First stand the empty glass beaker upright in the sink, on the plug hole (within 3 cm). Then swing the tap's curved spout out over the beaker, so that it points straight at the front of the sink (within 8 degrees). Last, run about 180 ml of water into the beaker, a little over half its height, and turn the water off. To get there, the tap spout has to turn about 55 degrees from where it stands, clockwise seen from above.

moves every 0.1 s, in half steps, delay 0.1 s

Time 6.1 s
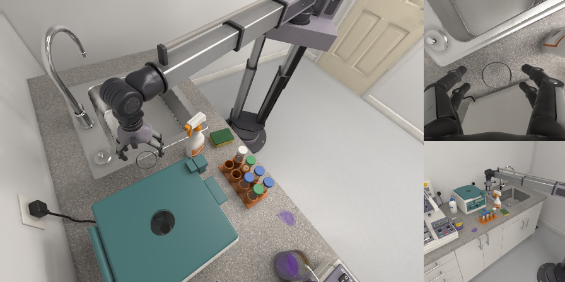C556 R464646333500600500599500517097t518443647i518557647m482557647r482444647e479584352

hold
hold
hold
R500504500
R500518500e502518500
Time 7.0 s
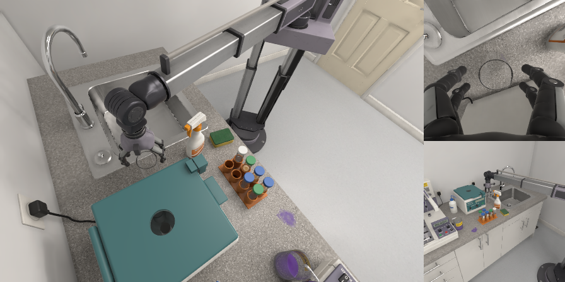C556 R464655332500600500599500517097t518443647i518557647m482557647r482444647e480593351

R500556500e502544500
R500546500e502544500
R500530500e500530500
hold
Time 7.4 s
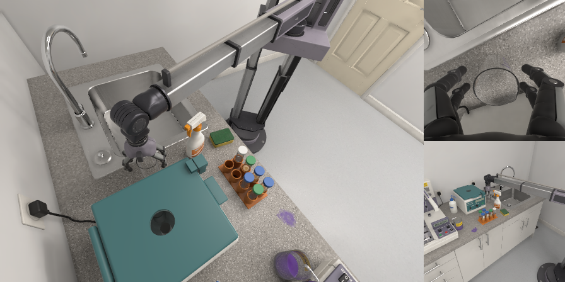C556 R464663332500600500599500517097t518443647i518557647m482557647r482444647e480602351

hold
hold
hold
R502500500t500502500
R504500498500498500500
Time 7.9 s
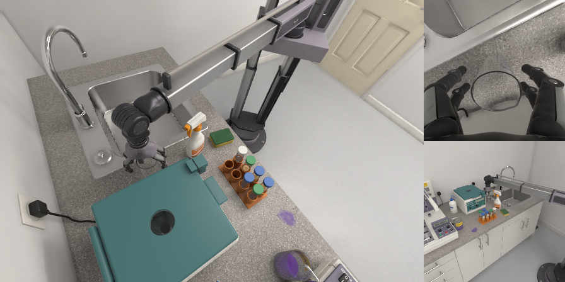C556 R464664332500600500598500517097t518444647i518557647m482557647r482444647e480602351

R504500498t500506500i500494500m500494500r500506500
R504500498t500502500i500499499m500499499r500501499
Rt500504500i500494500m500494500r500506500
Rt500508500i500491500m500491500r500509500
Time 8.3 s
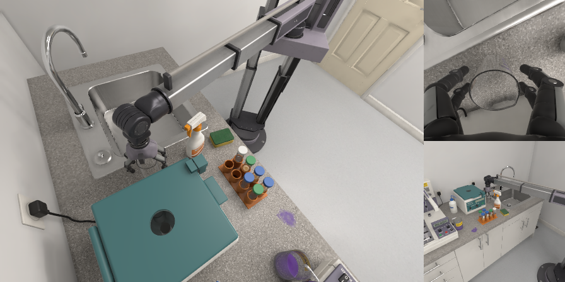C556 R465664331500600500598500518088t518448647i518552647m482552647r482448647e480602351

Rt500509500i500488500m500488500r500512500
Rt500508500i500489500m500489500r500511500
Rt500505500i500488500m500488500r500512500
Rt500504500i500488500m500488500r500512500
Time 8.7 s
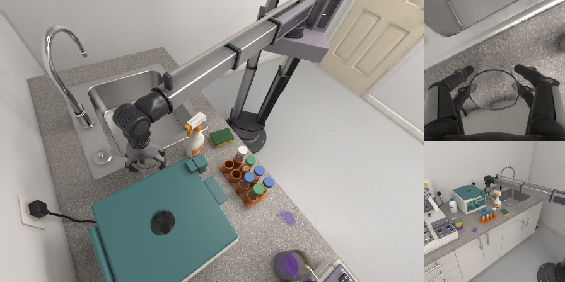C556 R465664331500600500598500518065t518458647i518538647m482539647r482462647e480602351

Rt500505500i500495500m500495500r500505500
Rt500509500i500500499m500501500r500500499
Rt500501500i500496499m500496499r500504499
Rt500503499i500489498m500489498r500511498
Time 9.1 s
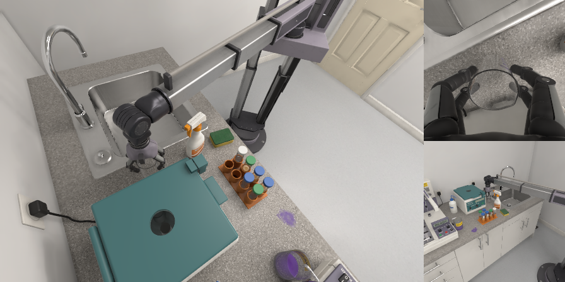C556 R465664331500600500598500518058t518463647i518537646m482538647r482463646e480602351

Rt500507498i500481496m500481496r500517497
Rt500510498i500482496m500481496r500519496
Ri500484497m500484497
Rr500520496
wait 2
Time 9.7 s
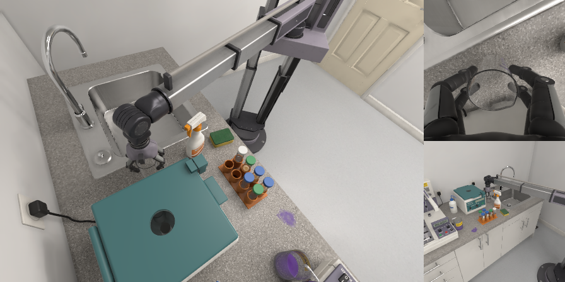C556 R465664331500600500598500518055t519463646i518533646m482534646r482463646e480602351

R500494500
R500482500e502482500
R500464500e502466500
R500452500e502456500
R500448500e502452500
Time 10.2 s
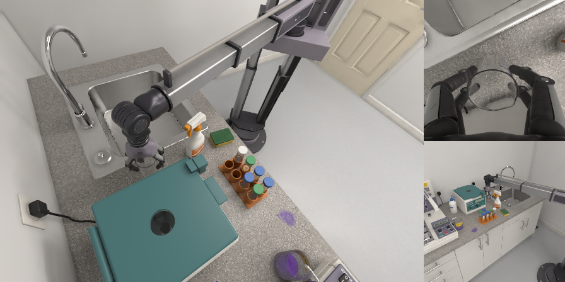C556 R465659331500600500598500518055t519463646i518533646m482534646r482463646e480596351

R500454500e502456500
R500470500e502470500
hold
hold
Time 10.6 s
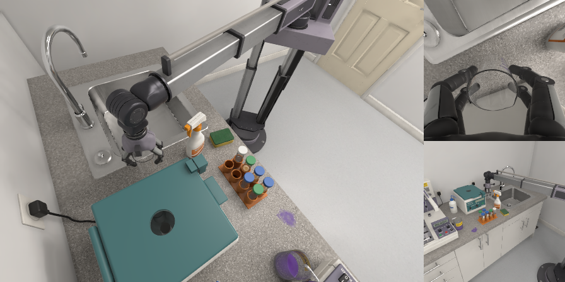C556 R465651331500600500598500518055t519463646i518533646m482534646r482463646e480589351

hold
hold
R491500521500502500500
R483500543500506500500
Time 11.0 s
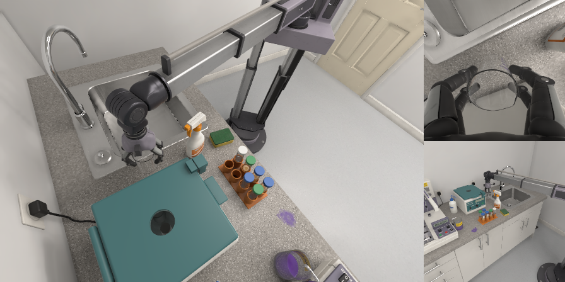C556 R465651331500600500598500518055t519463646i518533646m482534646r482463646e480589352

R474500562500512500500
R471500570500518500500
R469500572500526500500
R465500577500534500500
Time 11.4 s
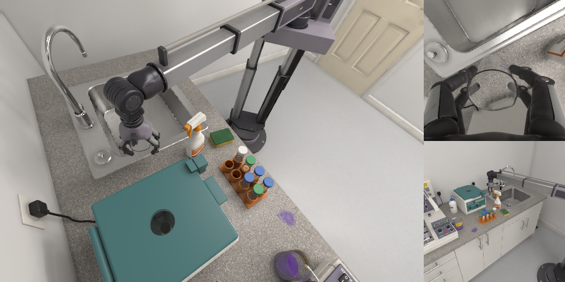C556 R459651344500600500600500508055t519463646i518533646m482534646r482463646e475589365

R465500579500538500500
R465500581502538500500
R467500576502536500500
R467500576500538502500
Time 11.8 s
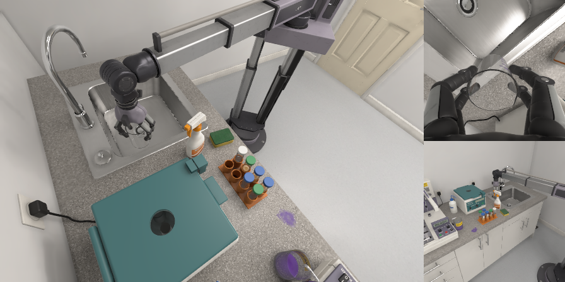C556 R452651361500600500598500481055t519463646i518533646m482534646r482463646e469589380

R467500576500538502500
R467500576500536500500
R467500574500536500500
R465500579502538500500
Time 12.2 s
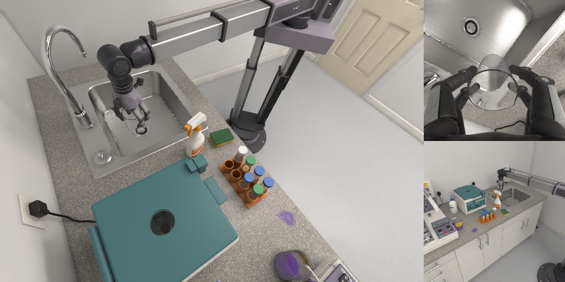C556 R443651379500600500587500451055t519463646i518533646m482534646r482463646e463589396

R469500574502538500500
R469500574500536500500
R467500574500536500500
R469500570500536500500
